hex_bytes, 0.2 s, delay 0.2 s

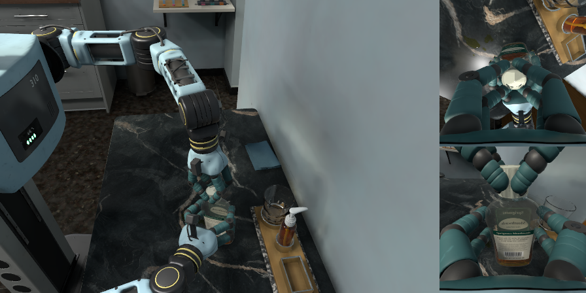R 8 601 444, 38 15 91, 92 -17 -35, 65, tips 18 -40 131, 19 41 131, -19 41 131, -19 -40 131. L -1 537 454, 13 99 -11, 85 -17 -50, 2, tips 22 7 129, 19 -11 130, -19 -6 128, -19 11 130. Base. Camera 717, 2 65 76, 100 -3 0

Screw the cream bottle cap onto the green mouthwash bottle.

8008008008008008008D38008008008008008008008008008008008008097FB7EB800800800E8A7FB8328088007C580A8007CC807800835806800800800
